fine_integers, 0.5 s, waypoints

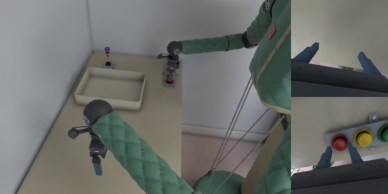R 493 -454 852, 1 0 -100, 0 -100 0, 44. L 716 368 1076, 0 0 -100, 0 -100 0, 110. Base. Camera 543 867 1803, 6 -75 -65, -99 -12 4
49314,-45405,85205,-31409,45,-83,4411,71569,36823,107554,31406,-4,-29,11000,0,0,0

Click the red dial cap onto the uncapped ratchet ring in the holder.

46703,-43022,93033,-31395,52,-76,8011,71601,36805,107538,31410,-3,-39,11000,-1,-4,2
